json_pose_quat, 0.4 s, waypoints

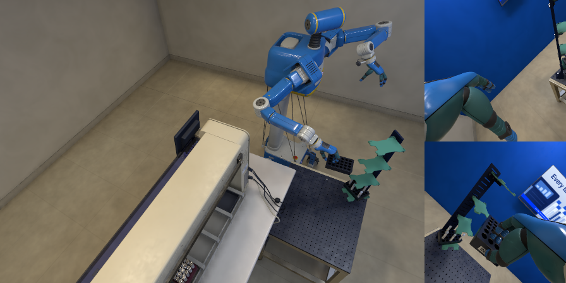R 403 -594 493, 27 3 -96, 96 11 27, 23, tips 15 30 123, 24 68 125, 6 68 125. L 441 10 617, 0 0 -100, -100 0 0, 96, tips 15 12 123, 21 -106 124, 4 -106 125. Base. Camera 422 -1599 1693, -42 50 -76, 83 55 -9
{"right": {"position": [0.403, -0.594, 0.493], "rotation": [0.091, 0.661, 0.738, 0.101], "gripper": 0.023, "thumb": [0.015, 0.030, 0.123], "index": [0.024, 0.068, 0.125], "middle": [0.006, 0.068, 0.125]}, "left": {"position": [0.441, 0.010, 0.617], "rotation": [0.000, -0.707, 0.707, 0.001], "gripper": 0.096, "thumb": [0.015, 0.012, 0.123], "index": [0.021, -0.106, 0.124], "middle": [0.004, -0.106, 0.125]}, "base": [0.000, 0.000, 0.000]}

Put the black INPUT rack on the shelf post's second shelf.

{"right": {"position": [0.453, -0.588, 0.372], "rotation": [0.068, 0.461, 0.876, 0.122], "gripper": 0.008, "thumb": [0.016, 0.045, 0.118], "index": [0.023, 0.061, 0.124], "middle": [0.006, 0.059, 0.122]}, "left": {"position": [0.442, 0.009, 0.616]}}
